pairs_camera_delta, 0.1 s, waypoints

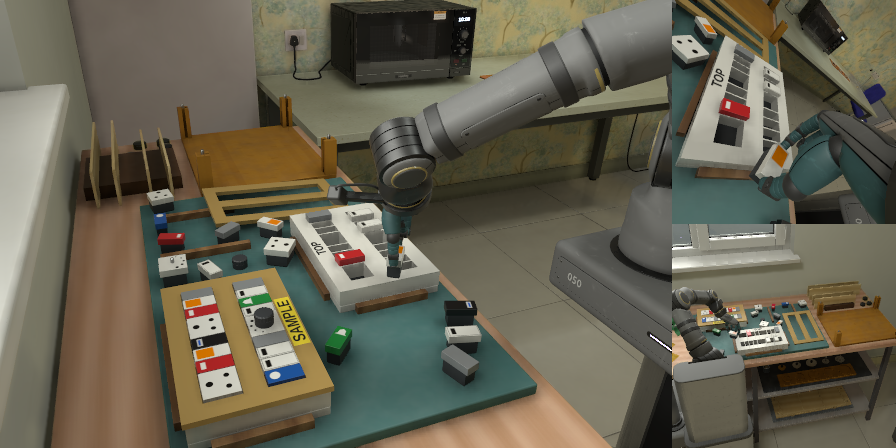R 86 39 813, 0 89 46, 23 -45 86, 24, tips 13 14 104, 13 64 105, 5 37 54. Base. Camera 1321, 0 -89 -46

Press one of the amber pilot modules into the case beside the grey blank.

position x=-26 y=-26 z=+40 rotation rx=+0.0 ry=-11.1 rz=-5.8 grip=-14 thumb thumb_x=+1 thumb_y=+16 thumb_z=-3 index index_x=+1 index_y=-15 index_z=-3 middle middle_x=+0 middle_y=+1 middle_z=-1
